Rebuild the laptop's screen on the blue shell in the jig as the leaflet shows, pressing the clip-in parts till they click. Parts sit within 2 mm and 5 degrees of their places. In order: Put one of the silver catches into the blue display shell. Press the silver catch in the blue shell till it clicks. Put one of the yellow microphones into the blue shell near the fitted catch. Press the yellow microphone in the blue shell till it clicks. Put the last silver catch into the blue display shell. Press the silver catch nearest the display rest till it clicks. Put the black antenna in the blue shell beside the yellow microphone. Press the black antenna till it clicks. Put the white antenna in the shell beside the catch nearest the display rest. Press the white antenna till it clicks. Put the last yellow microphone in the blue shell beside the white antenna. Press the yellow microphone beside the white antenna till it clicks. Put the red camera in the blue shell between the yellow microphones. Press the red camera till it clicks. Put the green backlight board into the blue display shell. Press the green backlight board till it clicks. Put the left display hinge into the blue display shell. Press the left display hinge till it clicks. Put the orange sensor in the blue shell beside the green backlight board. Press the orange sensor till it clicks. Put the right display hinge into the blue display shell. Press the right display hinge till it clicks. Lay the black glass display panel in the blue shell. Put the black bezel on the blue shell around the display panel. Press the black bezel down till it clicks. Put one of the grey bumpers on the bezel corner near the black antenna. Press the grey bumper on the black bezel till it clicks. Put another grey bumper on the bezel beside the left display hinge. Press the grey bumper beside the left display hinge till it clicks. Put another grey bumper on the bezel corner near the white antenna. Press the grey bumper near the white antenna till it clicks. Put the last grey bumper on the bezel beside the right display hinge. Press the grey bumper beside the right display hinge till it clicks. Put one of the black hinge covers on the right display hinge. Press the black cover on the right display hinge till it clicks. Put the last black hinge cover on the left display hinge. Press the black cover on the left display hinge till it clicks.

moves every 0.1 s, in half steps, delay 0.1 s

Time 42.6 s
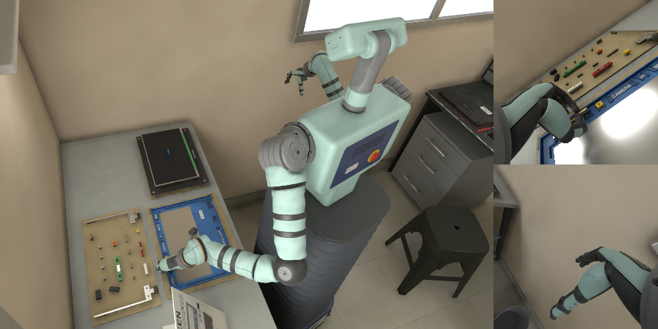C547 R574735588500600500441500581080t513490603i518589604m503590605e631735530 L460791396490596525593500536001t515472591i516455592m506463557e549722365

L502502501t500501500i500499500
Lt500502500
Lt500503500i500497500
Lt500503500i500497500
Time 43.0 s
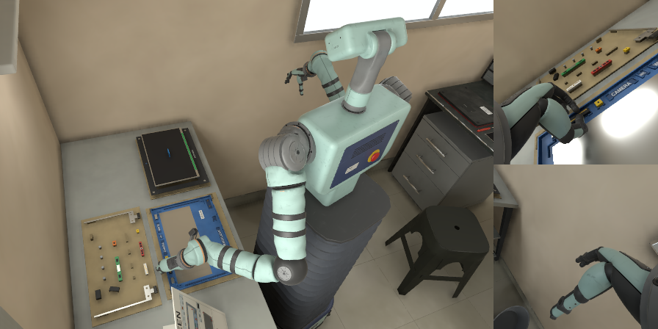C547 R574735588500600500441500581080t513490603i518589604m503590605e631735530 L460792396490596525593500536003t515474591i516454592m506463557e549723366

Lt500503500i499495500
Lt500501500
Lt500499500i499497500
L500496500t500499500i500498500
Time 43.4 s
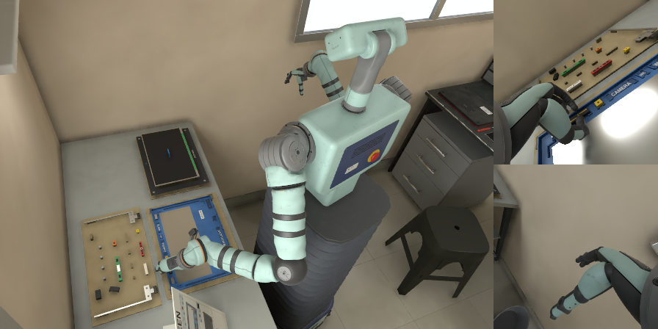C547 R574735588500600500441500581080t513490603i518589604m503590605e631735530 L460792396490596525593500536007t515476591i515449592m506463557e549723366

L500488500
L498482499i500498500m500500501e494490489
L488488497504500502500t500499500i500499500m500501503
L483498495506500502500m500501504
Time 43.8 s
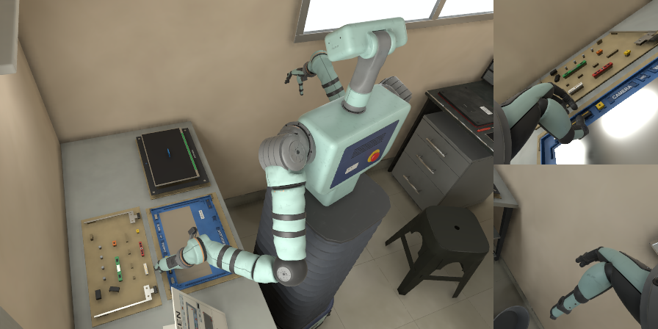C547 R574735588500600500441500581080t513490603i518589604m503590605e631735530 L459790396490596525593500536007t515475591i515447592m506463557e549722365

L487506494504500502500m500500504
L496510498
L499512502
L502512501
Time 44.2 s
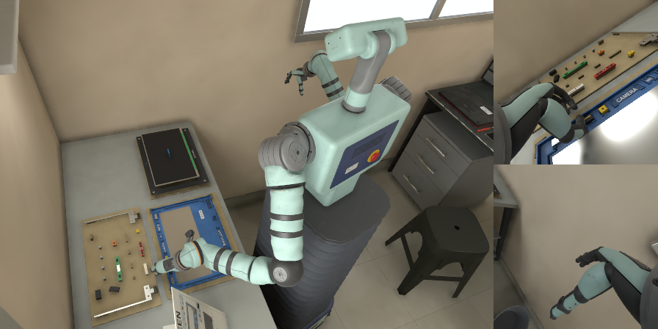C547 R574735588500600500441500581080t513490603i518589604m503590605e631735530 L457792395489596528593500536006t515474590i515447592m506463562e546722364

L502516501
L498518499
Lt498502502
Lt498502503
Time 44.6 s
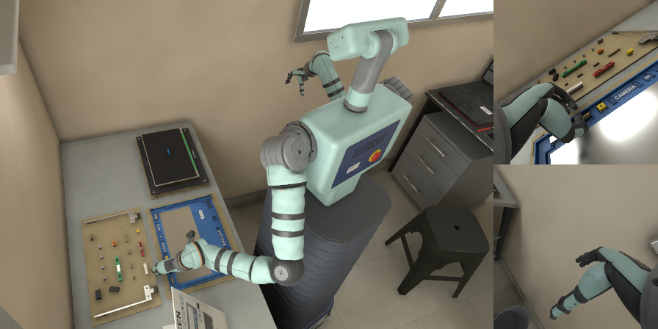C547 R575735588500600500441500581080t513490603i518589604m503590605e631735530 L458793395489595528593500536005t516472588i515447592m506463562e546722365

Lt498502504
Lt497502505
L496510498t497503505
L496498498t497503505
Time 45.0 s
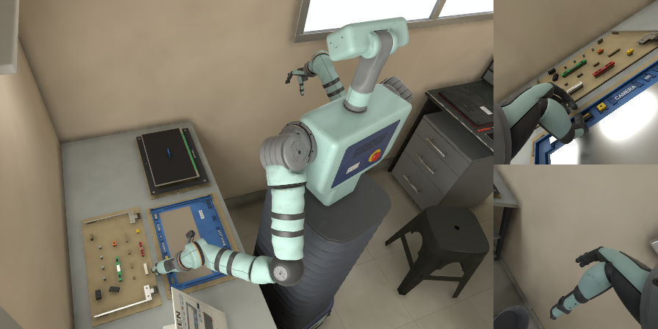C547 R575735588500600500441500581080t513490603i518589604m503590605e631735530 L458793396489596528593500536005t516472588i515447592m506463562e546722365

L492484499t497504505
L474470495
L454464491t500501500
L446474490t501498498
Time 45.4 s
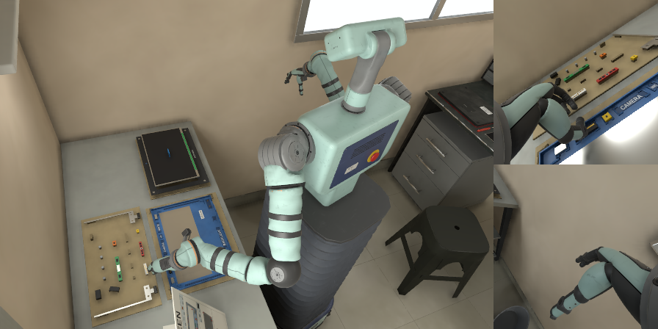C547 R574735588500600500441500581080t513490603i518589604m503590605e631735530 L453789395490596527593500536008t513476593i515447592m506463562e545721363

L446490488
L458496491m500500501
L472498494t501499499
L486498498
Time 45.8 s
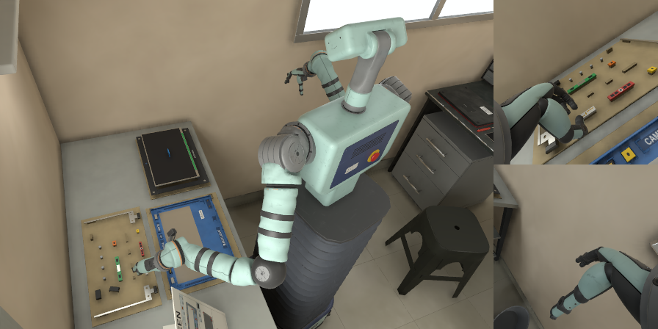C547 R574735588500600500441500581080t513490603i518589604m503590605e631735530 L443787392490596528593500536006t514474591i515447592m506463562e534720362

hold
hold
hold
hold
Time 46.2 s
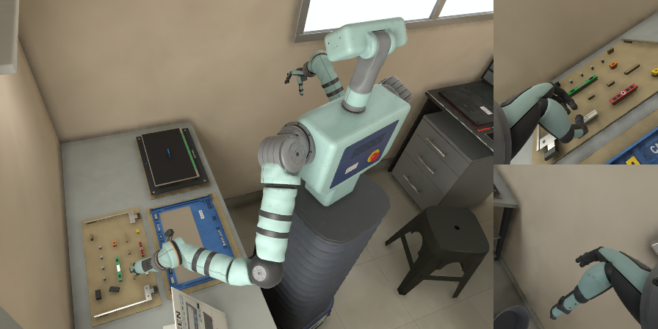C547 R574735588500600500441500581080t513490603i518589604m503590605e631735530 L442787392489596528593500536006t515473591i515447592m506463563e533720362

hold
L504498502
hold
hold
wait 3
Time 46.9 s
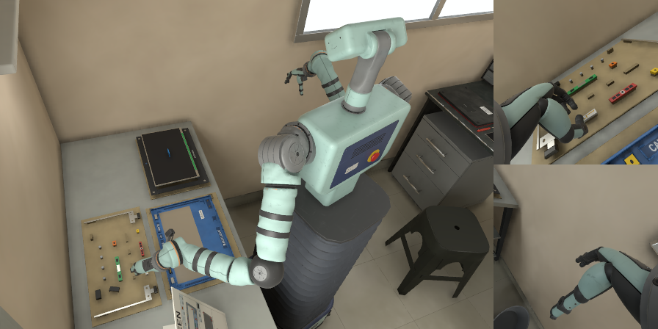C547 R574735588500600500441500581080t513490603i518589604m503590605e631735530 L442787392489596527593500536006t515473591i515447592m506463563e533720362

hold
L499508508
L496516514
L498518510500502500500
L498514506t500498500i500503500
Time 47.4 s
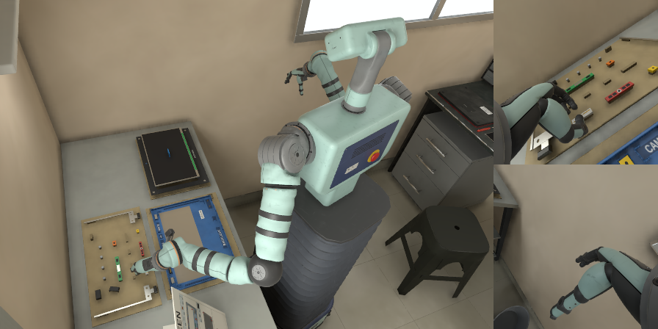C547 R574735588500600500441500581080t513490603i518589604m503590605e631735530 L441790394490596528593500536006t515473591i515447592m506463563e532722364

L499508502t500496500i500505500
L502504501
Lt500497500i501505500
Lt500497500i501505500
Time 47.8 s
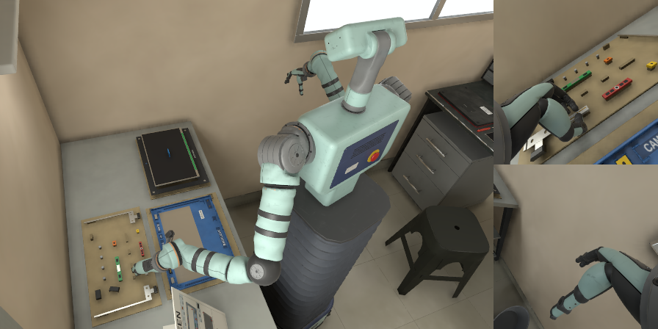C547 R574735588500600500441500581080t513490603i518589604m503590605e631735530 L441792394490596528594500535000t515470591i515452592m506463563e532723365

Lt500501499i500501499
L500498500t500499498i500502498m500500498
Lt500498498i500502498m500500497
Lt500496499i500503499
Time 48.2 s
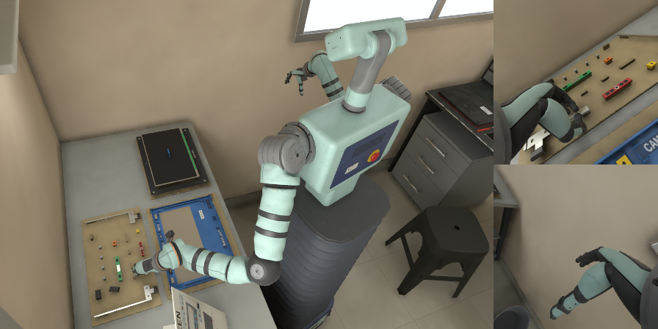C547 R574735588500600500441500581080t513490603i518589604m503590605e631735530 L441792394490596528594500535000t515471590i515453591m506463562e532723365

Lm500500497
Lt500497499
L502496501i500502499m500500497
L501482503
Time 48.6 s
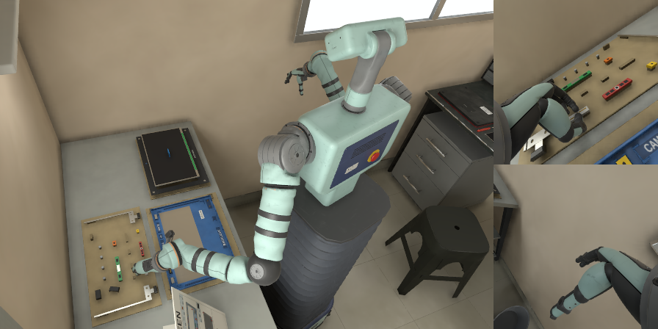C547 R574735588500600500441500581080t513490603i518589604m503590605e631735530 L441792394490596528594500535000t514470591i515453592m506463558e532723365

L502468512m500500499e502490490
L504470541502498501500t501498499e506508507
L508476573e508530532
L509486595500496500500e506544551
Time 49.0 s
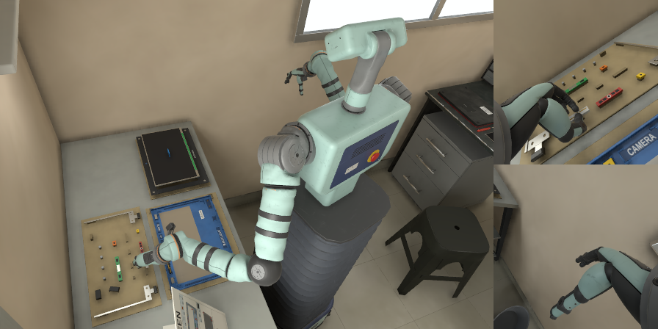C547 R574735588500600500441500581080t513490603i518589604m503590605e631735530 L442787401489595528593500536000t515470591i515453592m506463557e532723365

L509494604500496500500e502550562
L510496607502498501500e501550568
L511496601502498501500e501544568
L508500586502498501500e497534562
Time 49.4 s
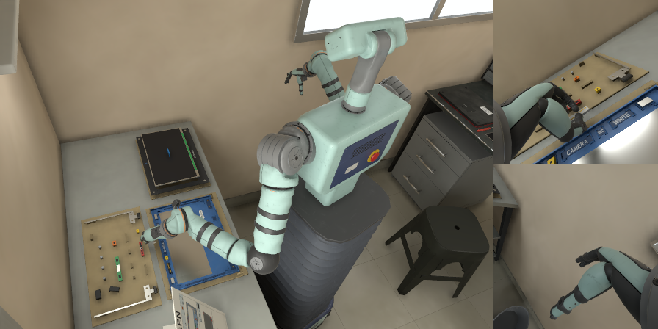C547 R574735588500600500441500581080t513490603i518589604m503590605e631735530 L444786426488595529592500538000t515470591i515453592m506463557e533736382

L506504568502498501500e497526551
L505508544e498516534
L505512519e499506517
L502508505e499502506
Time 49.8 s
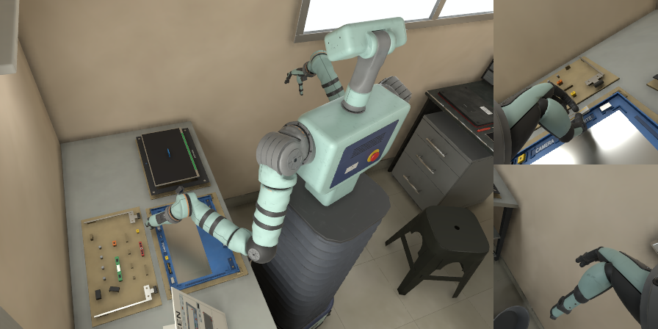C547 R574735588500600500441500581080t513490603i518589604m503590605e631735530 L445788436488595529592500539000t515470591i515453592m506463557e533739389

Le499500502
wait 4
L501496498
hold
hold
hold
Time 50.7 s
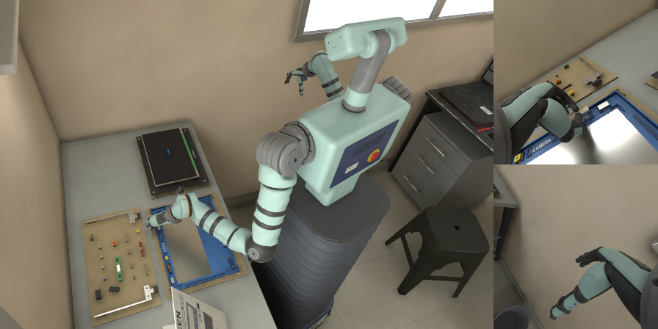C547 R574735588500600500441500581080t513490603i518589604m503590605e631735530 L445789436488595529592500539000t515470591i515453592m506463557e533739390

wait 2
L501504498496502498500
L501510498493504497500
L502508501
L502506501497502501500t500498499
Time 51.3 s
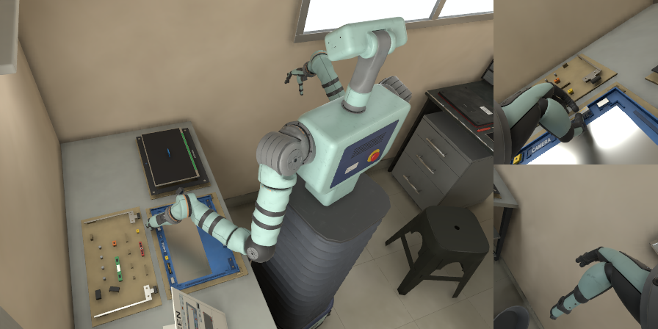C547 R574735588500600500441500581080t513490603i518589604m503590605e631735530 L445791436489596526593500538000t515470591i515453592m506463557e532739390

L501504498t500499500i500501500
L501502498t500501500i500499500
Lt500502500i500498500
Lt500502500i500497500
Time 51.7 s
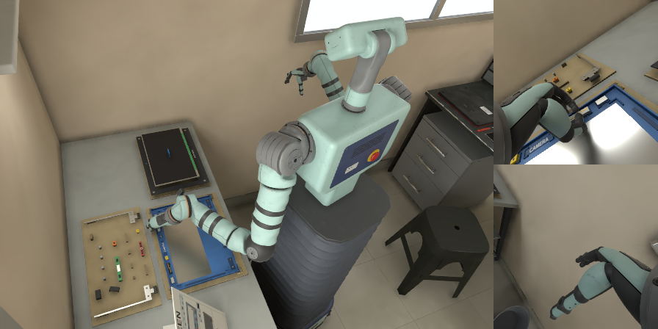C547 R574735588500600500441500581080t513490603i518589604m503590605e631735530 L445792436489596526593501537001t515471591i515453592m506463557e532739390

Lt500503500i499495500m500500502
Lt500502500m500500504
Lm500500504
hold
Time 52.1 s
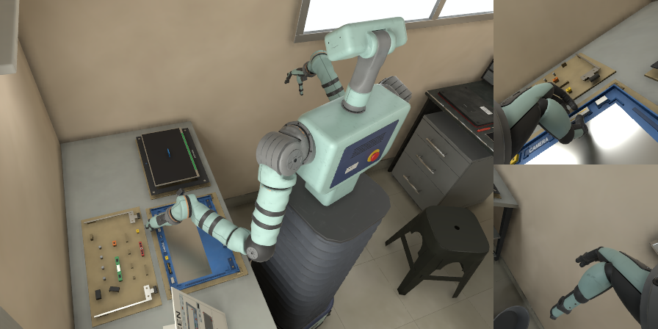C547 R574735588500600500441500581080t513490603i518589604m503590605e631735530 L445792436489596526593501537006t515474591i515448592m506463559e532739390

L501496498
L501488498
L498482499
L488488497503502499500m499500501
L481498494504502500500
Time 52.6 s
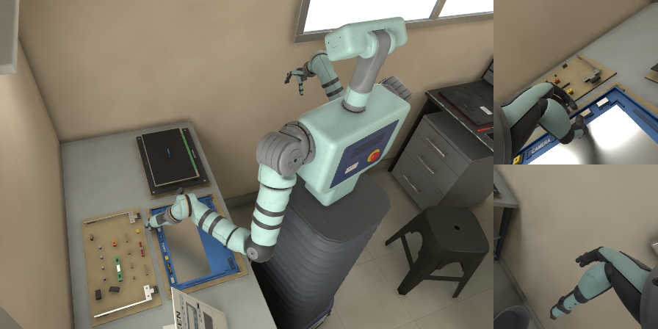C547 R574735588500600500441500581080t513490603i518589604m503590605e631735530 L444790436489596526593501537006t515474591i515447592m506463561e531739390

L486506496m500500501
L494510498
L500512500
L502512501
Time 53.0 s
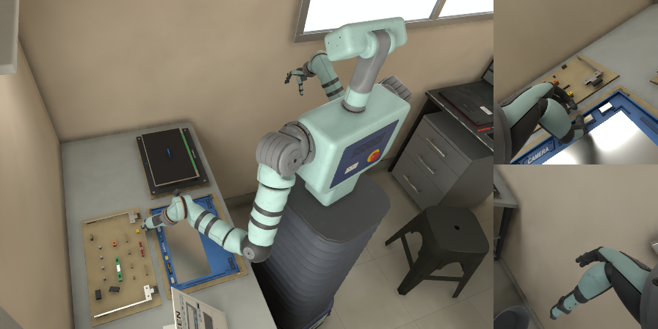C547 R574735588500600500441500581080t513490603i518589604m503590605e631735530 L442792436490595528593500536006t515474590i515447592m505463562e529739390

L503514499
L500516500
L498514499e495500496
Lt498502503e495498496
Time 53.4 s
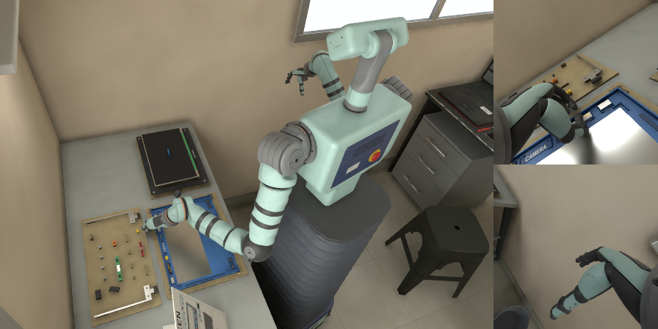C547 R575735588500600500441500581080t513490603i518589604m503590605e631735530 L442793436489595528593500536005t516472588i515447592m506463562e529739390

hold
Lt497503504
L496510498
L498498499t497503505
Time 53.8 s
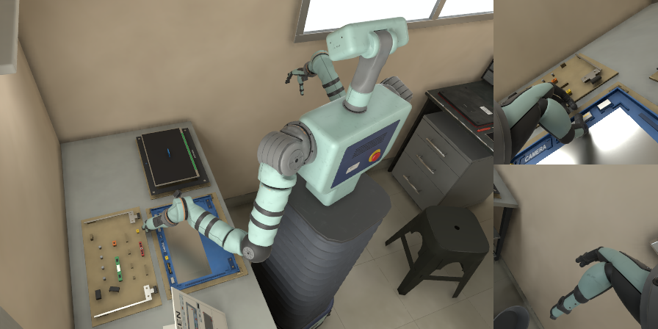C547 R575735588500600500441500581080t513490603i518589604m503590605e631735530 L442793436489595528593500536005t516473588i515447592m506463562e528739389

L494484498t497503505
L477470488
L461462479t500501501
L455474474t501499498
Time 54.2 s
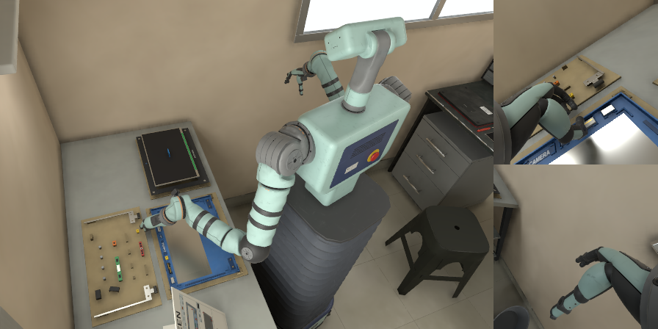C547 R574735588500600500441500581080t513490603i518589604m503590605e631735530 L439790435490596528593500536007t513475593i515447592m506463562e527738388

L453490473t502498498
L464496478499498502500
L476498485
Lt500500499
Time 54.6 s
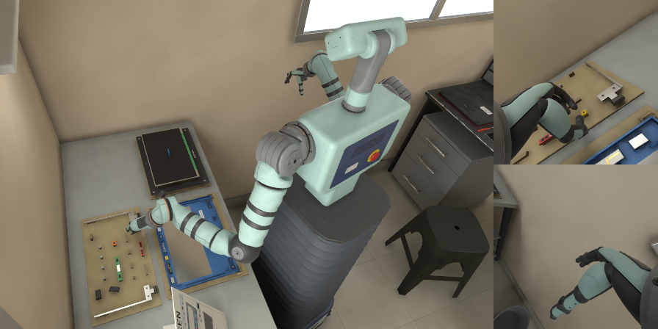C547 R574735588500600500441500581080t513490603i518589604m503590605e631735530 L429787429489596527593500537006t515474591i515447592m506463562e519736387

L498496499
hold
L503496499
hold
hold
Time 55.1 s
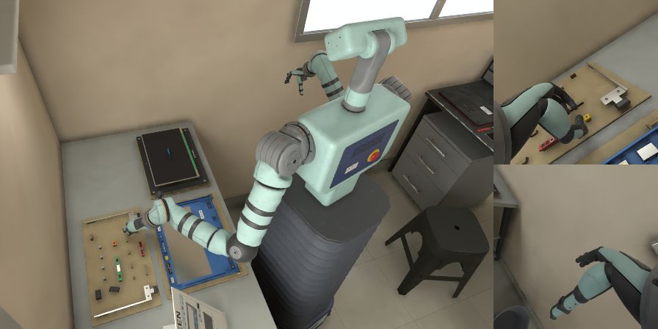C547 R574735588500600500441500581080t513490603i518589604m503590605e631735530 L428787429489596527593500537006t515474590i515447592m506463562e518736387

hold
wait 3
L499510506
L496520514
L498520510
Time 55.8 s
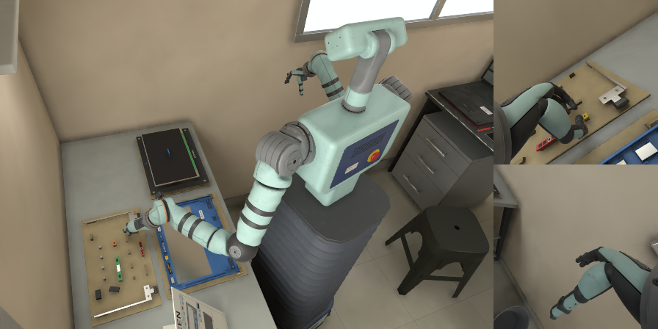C547 R574735588500600500441500581080t513490603i518589604m503590605e631735530 L428789430489596527593500537006t514474590i515447592m506463562e518736388

L498514504t500498500i500503500
L500508500t500496500i501505500
L501504498i501505500
Lt500497500i501505500
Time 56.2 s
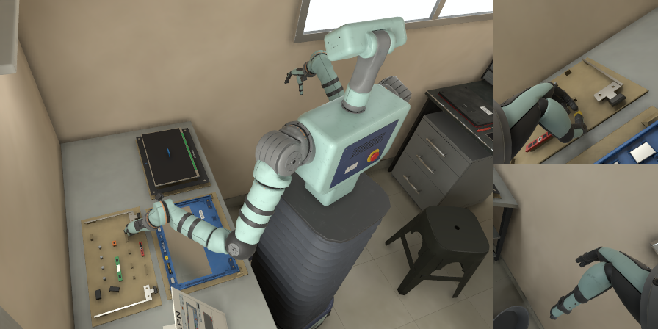C547 R574735588500600500441500581080t513490603i518589604m503590605e631735530 L427793431489596527593500537001t515471590i515451592m506463562e517737390

Lt500498500i500505500
Lt500501500i500501499
Lt500499498i500503497m500500498
Lm500500497
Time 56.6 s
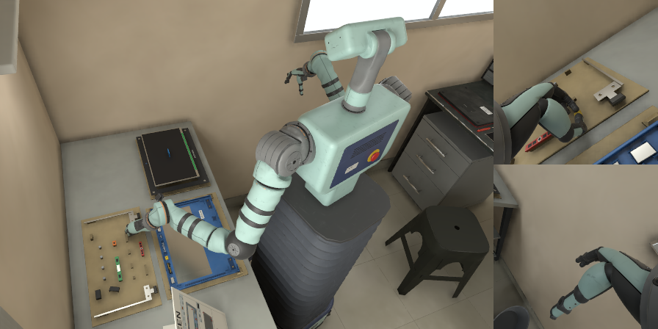C547 R574735588500600500441500581080t513490603i518589604m503590605e631735530 L427793431489596527593500537000t514471591i515453592m506463562e517737390

Lt501496499i501504499
Lm500500497
hold
L503496499m500500497
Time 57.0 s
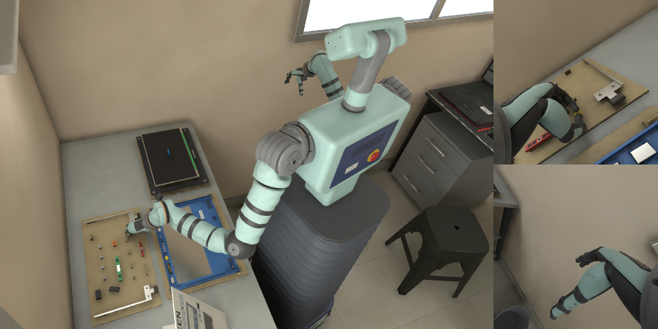C547 R574735588500600500441500581080t513490603i518589604m503590605e631735530 L427793431489596527593500537000t515471590i516453592m506463558e517737390

L503486499
L507474499e501496487
L526468496500498500500
L549470493500496500500
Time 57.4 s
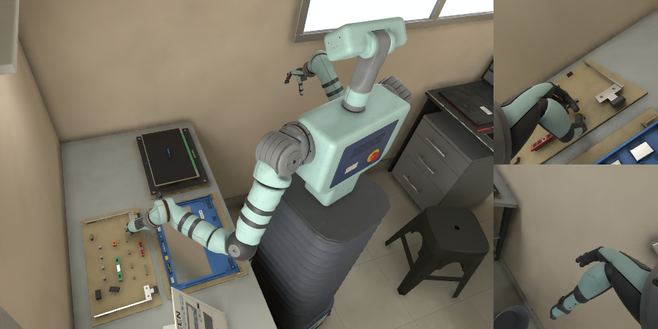C547 R574735588500600500441500581080t513490603i518589604m503590605e631735530 L430788430489596527593500537000t515471591i516454592m506463556e519736388

L566480489500496500500
L573492488500496500500
L566500489500496500500
L551504492500496500500
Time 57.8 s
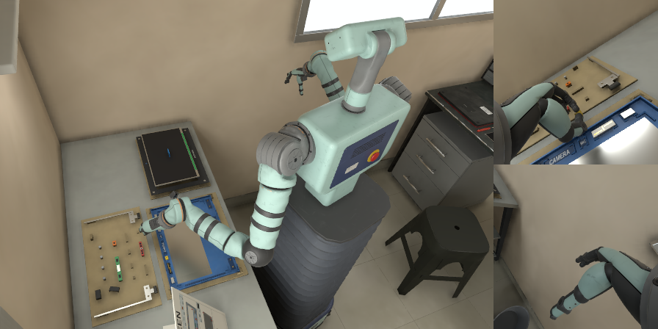C547 R574735588500600500441500581080t513490603i518589604m503590605e631735530 L443786428488596527592501540000t515471591i516454592m506463556e530737385

L530510496t500497498i500503498
L512514498i500502498
L503508499m500500501
hold
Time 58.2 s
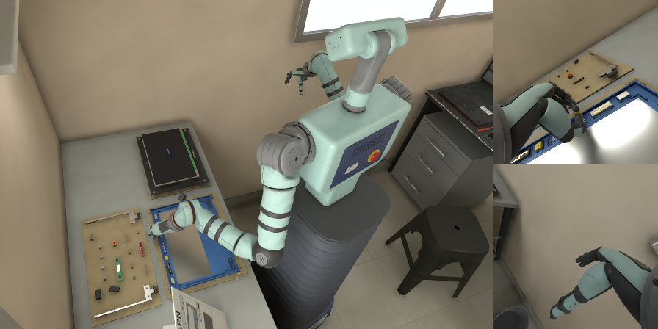C547 R574735588500600500441500581080t513490603i518589604m503590605e631735530 L448789427487596527591501541000t515471590i516453592m506463556e537737385

Lt500498499
hold
hold
hold
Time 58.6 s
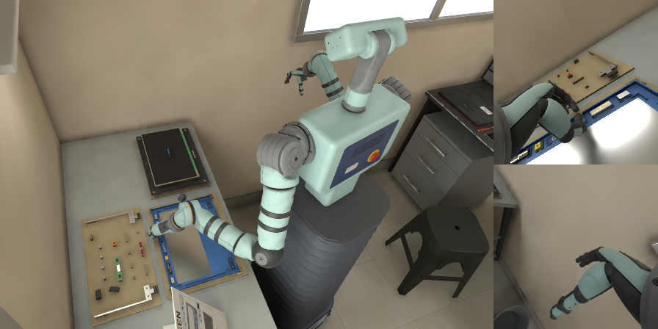C547 R574735588500600500441500581080t513490603i518589604m503590605e631735530 L448789427487596527591501541000t515471590i516453592m506463557e537737385

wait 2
L503506499
L504512500
L504510500
L503506499i500502499
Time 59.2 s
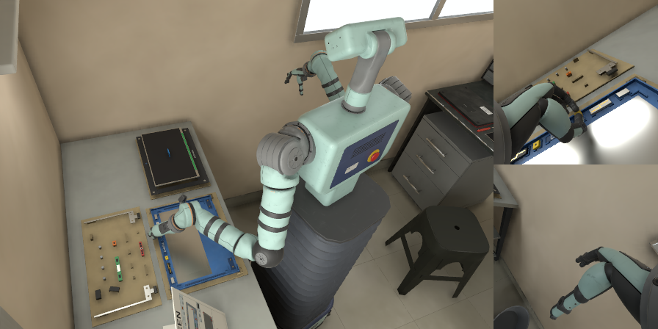C547 R574735588500600500441500581080t513490603i518589604m503590605e631735530 L448791427487596527591501541000t515471590i516453592m506463557e538738385

L500504500t500499500i500501500
L500502500t500501500i500499500
Lt500502500i500498500e496496494
Lt500503500i500497500
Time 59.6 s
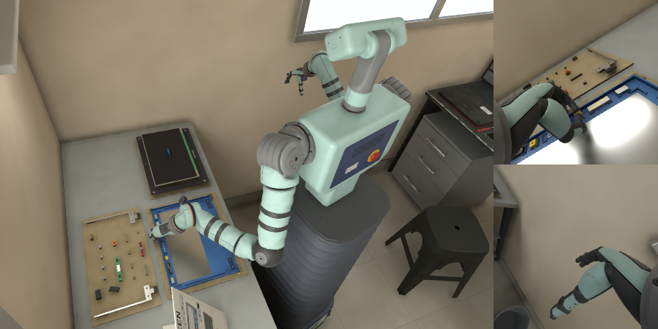C547 R574735588500600500441500581080t513490603i518589604m503590605e631735530 L448792427487596527591501541000t515471590i515453592m506463557e537738386

Lt500504500i499495500m500500501
Lt500501500m500500503
hold
Li500498500
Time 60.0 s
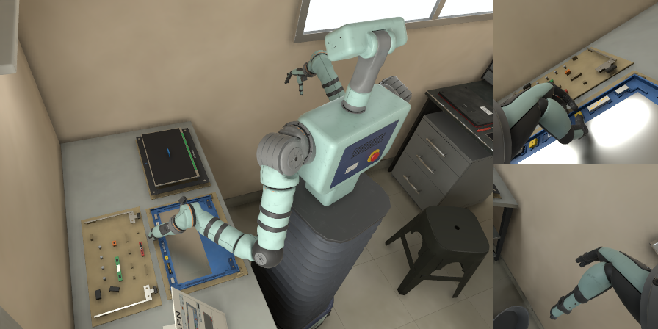C547 R574735588500600500441500581080t513490603i518589604m503590605e631735530 L448792427487596527591501541006t515474590i515449592m506463558e537737385

L500496500
L500488500
L496482498m500500501
L487488494500506500500i500501500m500500502
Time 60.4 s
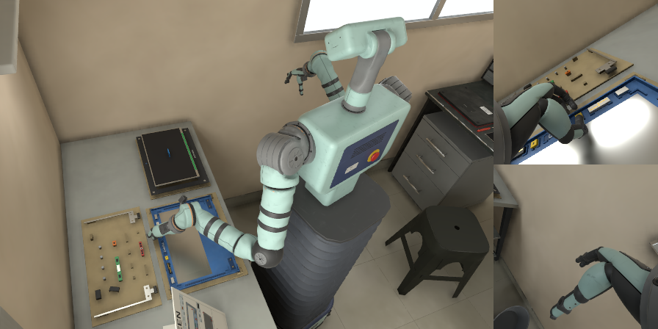C547 R574735588500600500441500581080t513490603i518589604m503590605e631735530 L448791427487596527591501541006t515474590i515447592m506463560e537737385

L481498494500512500500
L487506494500510500500
L495510496m500500501
L501512498
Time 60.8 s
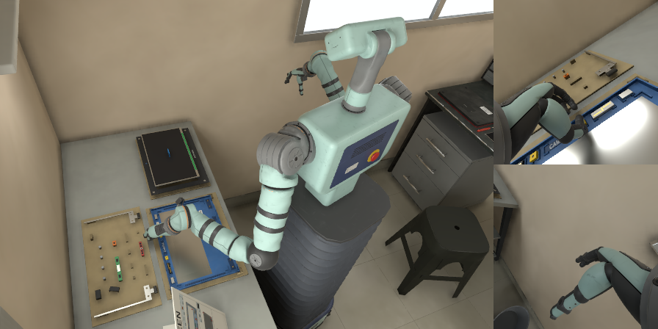C547 R574735588500600500441500581080t513490603i518589604m503590605e631735530 L445791426489596527593500536006t515474590i515447592m506463561e533736382

L502512501
L502514501
L500516500t499502502
Lt499503503
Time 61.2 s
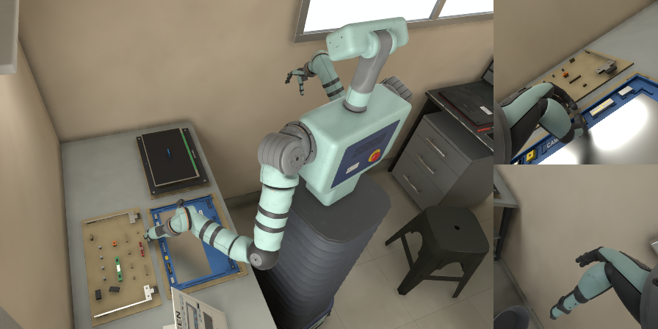C547 R575735588500600500441500581080t513490603i518589604m503590605e631735530 L446793426489595528593501536004t515472588i515448592m506463562e533736382

hold
Lt499504505
Lt499505505
L498510499t498505506
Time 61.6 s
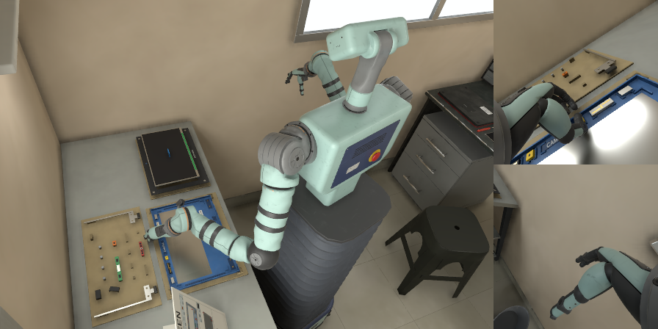C547 R575735588500600500441500581080t513490603i518589604m503590605e631735530 L446793426489595528593501536004t515472588i515448592m506463562e533736382

L498496499t498506506
L495480496t498506506
L482468475t498506504
L469464452t500500499
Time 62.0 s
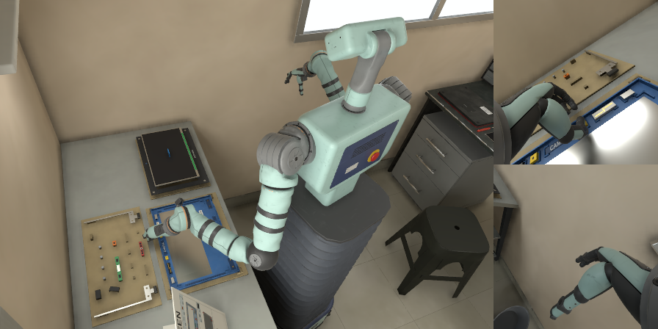C547 R574735588500600500441500581080t513490603i518589604m503590605e631735530 L444790425489596527593500536008t514476593i515448592m506463562e533736382

L464476443t501497497e470470459
L464490443
L473498456
L481498472
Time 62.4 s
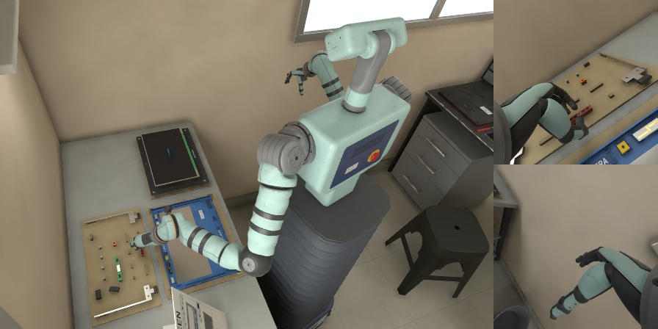C547 R574735588500600500441500581080t513490603i518589604m503590605e631735530 L436787413489595528593500536006t514474591i515448592m506463562e526729373

L490498487
L499496497
hold
hold
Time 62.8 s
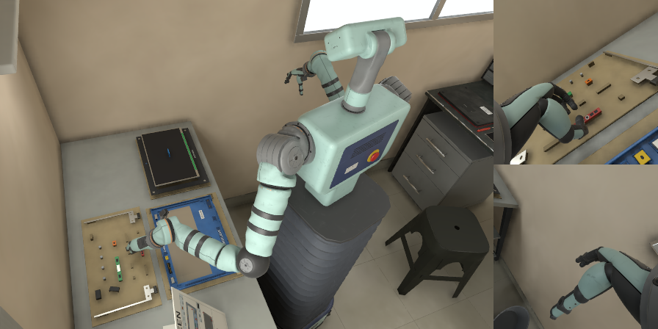C547 R574735588500600500441500581080t513490603i518589604m503590605e631735530 L435787411489596527593500536006t514474591i515448592m506463562e525728373

L503498499
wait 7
L502498501
hold
L502496501
L502496501
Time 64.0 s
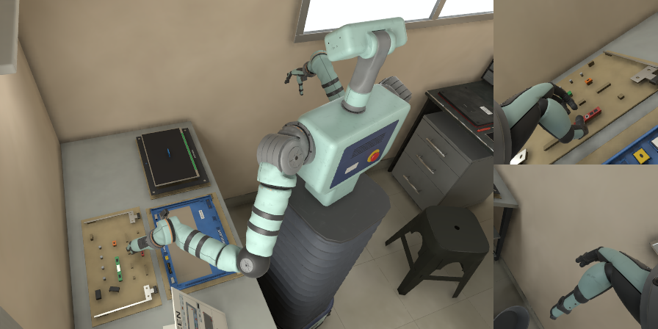C547 R574735588500600500441500581080t513490603i518589604m503590605e631735530 L435787411489596527593500536006t514474591i515448592m506463562e525728373

hold
L501498503
L499508508
L496518514
L495520511
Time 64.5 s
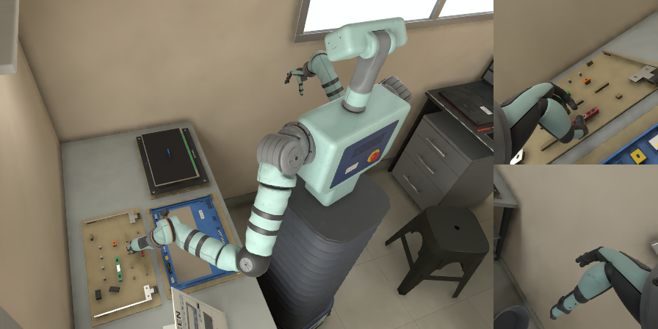C547 R574735588500600500441500581080t513490603i518589604m503590605e631735530 L435789412489596527593500536006t514474591i515448592m506463562e525729374

L498514506t500499500i500503500
L501508503t500496500i500505500
L502504501
Lt500496500i501505500
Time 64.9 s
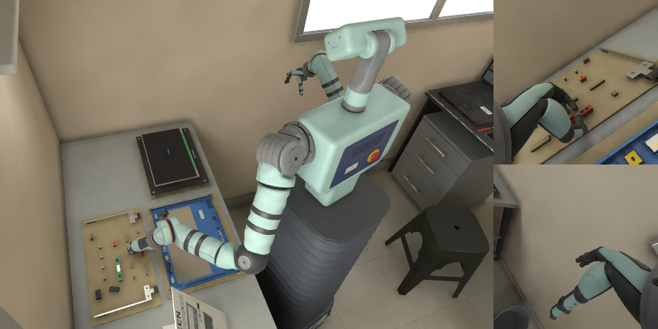C547 R574735588500600500441500581080t513490603i518589604m503590605e631735530 L434792413489596527593500536003t514472591i515451592m506463562e524731376

Lt500497500i501505500
Lt500501499i500501499
Lt500499498i500502498m500500499
Lt500498498i500502498m500500497
